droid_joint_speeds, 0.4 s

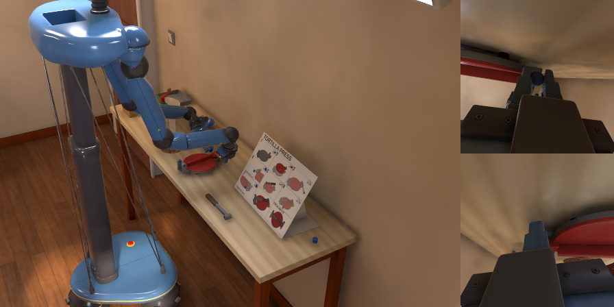R joints 13 9 81 28 -90 69, 509 -206 38, 11 45 -89, -98 -10 -18, 0. L joints -14 12 65 57 -67 90, 495 -64 35, 7 -81 -58, 100 9 -1, 21. Torso joints 816. Base. Camera -586 -2091 1375, 44 74 -51, 86 -51 1

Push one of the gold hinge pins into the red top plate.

[-0.05, -0.03, 0.07, -0.03, 0.00, 0.06, 1.00, -0.06, 0.02, -0.03, 0.00, 0.07, 0.04, 1.00, 0.000, 0.000, 0.000, 0.000]
